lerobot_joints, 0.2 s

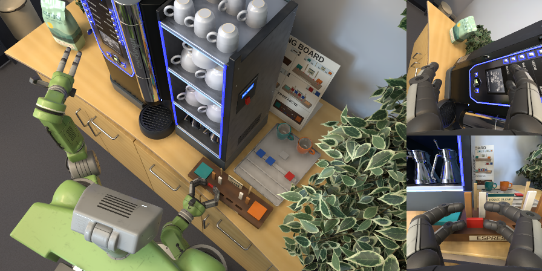R joints -61 -33 24 103 66 83 -27, 435 -42 52, 99 -16 1, -16 -99 0, 33, tips 18 -24 131, 18 25 130, -18 25 130, -18 -25 131. L joints 49 15 74 88 134 148 -91, 443 524 440, 74 50 -44, 60 -20 78, 126, tips 18 74 147, 18 -74 147, -18 -74 147, -18 74 147. Torso joints 645. Base. Camera -19 -275 1493, 39 23 -89, 47 -88 -2
{"right_j1.pos": -61.3, "right_j2.pos": -33.5, "right_j3.pos": 23.9, "right_j4.pos": 102.6, "right_j5.pos": 66.2, "right_j6.pos": 83.4, "right_j7.pos": -27.1, "right_grip.pos": 26, "right_thumb_x.pos": 18.1, "right_thumb_y.pos": -24.2, "right_thumb_z.pos": 130.8, "right_index_x.pos": 18.4, "right_index_y.pos": 24.5, "right_index_z.pos": 130.4, "right_middle_x.pos": -18.4, "right_middle_y.pos": 24.8, "right_middle_z.pos": 130.3, "right_ring_x.pos": -18.4, "right_ring_y.pos": -24.6, "right_ring_z.pos": 130.6, "left_j1.pos": 48.9, "left_j2.pos": 14.7, "left_j3.pos": 73.8, "left_j4.pos": 88.2, "left_j5.pos": 134.0, "left_j6.pos": 148.4, "left_j7.pos": -91.4, "left_grip.pos": 100, "left_thumb_x.pos": 18.4, "left_thumb_y.pos": 74.0, "left_thumb_z.pos": 146.6, "left_index_x.pos": 18.4, "left_index_y.pos": -74.1, "left_index_z.pos": 146.5, "left_middle_x.pos": -18.4, "left_middle_y.pos": -74.1, "left_middle_z.pos": 146.5, "left_ring_x.pos": -18.4, "left_ring_y.pos": 74.1, "left_ring_z.pos": 146.5, "t1.pos": 644.8, "forward.pos": 0.0, "left.pos": 0.0, "turn_left.pos": 0.0}

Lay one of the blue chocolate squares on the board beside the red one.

{"right_j1.pos": -62.5, "right_j2.pos": -34.6, "right_j3.pos": 24.5, "right_j4.pos": 104.0, "right_j5.pos": 65.8, "right_j6.pos": 84.9, "right_j7.pos": -28.6, "right_grip.pos": 26, "right_thumb_x.pos": 18.1, "right_thumb_y.pos": -24.1, "right_thumb_z.pos": 130.8, "right_index_x.pos": 18.4, "right_index_y.pos": 24.4, "right_index_z.pos": 130.4, "right_middle_x.pos": -18.4, "right_middle_y.pos": 24.5, "right_middle_z.pos": 130.5, "right_ring_x.pos": -18.4, "right_ring_y.pos": -24.1, "right_ring_z.pos": 130.6, "left_j1.pos": 48.9, "left_j2.pos": 14.7, "left_j3.pos": 73.8, "left_j4.pos": 88.2, "left_j5.pos": 134.0, "left_j6.pos": 148.4, "left_j7.pos": -91.4, "left_grip.pos": 100, "left_thumb_x.pos": 18.4, "left_thumb_y.pos": 74.0, "left_thumb_z.pos": 146.6, "left_index_x.pos": 18.4, "left_index_y.pos": -74.1, "left_index_z.pos": 146.5, "left_middle_x.pos": -18.4, "left_middle_y.pos": -74.1, "left_middle_z.pos": 146.5, "left_ring_x.pos": -18.4, "left_ring_y.pos": 74.1, "left_ring_z.pos": 146.5, "t1.pos": 644.8, "forward.pos": 0.1, "left.pos": -0.1, "turn_left.pos": 0.0}
